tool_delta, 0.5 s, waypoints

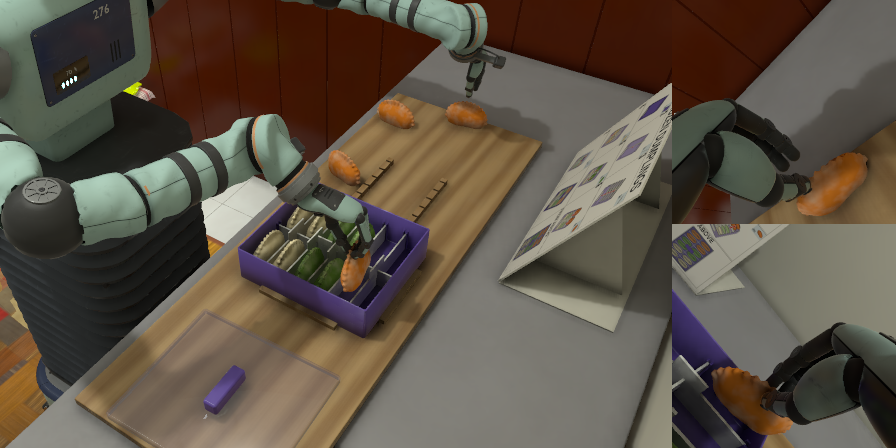R 30 698 695, 19 98 -9, 90 -21 -39, 2, tips 13 32 104, 18 47 105, 4 47 104. L 283 740 1197, 0 100 0, -43 0 -90, 14, tips 13 -26 105, 18 -53 106, 4 -53 106. Base. Camera 842, 1 68 73, 100 -1 0

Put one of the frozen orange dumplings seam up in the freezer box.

R508523509496497517498t500503499i500497499m500499499 L500500500500500500501t500500500i500500500m500499500 B500500500
